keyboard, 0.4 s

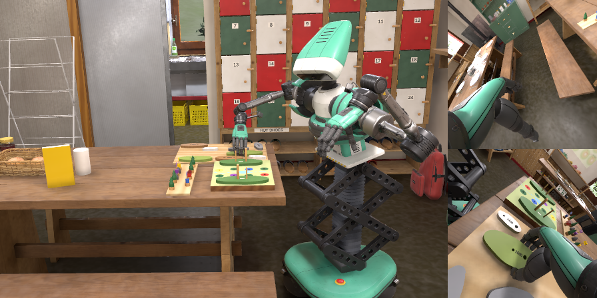R 79 667 2169, -1 100 0, -3 0 -100, 58, tips 15 10 125, 21 84 126, 4 83 125, -13 82 122, -28 83 109. L 334 408 1322, 1 100 0, 95 -1 30, 96, tips 15 12 123, 21 -106 124, 4 -106 125, -13 -107 122, -28 -104 102. Base. Camera 693, -1 29 96, 100 3 0

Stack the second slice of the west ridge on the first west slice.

R> r5 x20 thumb 3 36 -13 index -1 -23 -5 middle 0 -14 -3 ring 1 -5 -1 little 0 -3 0
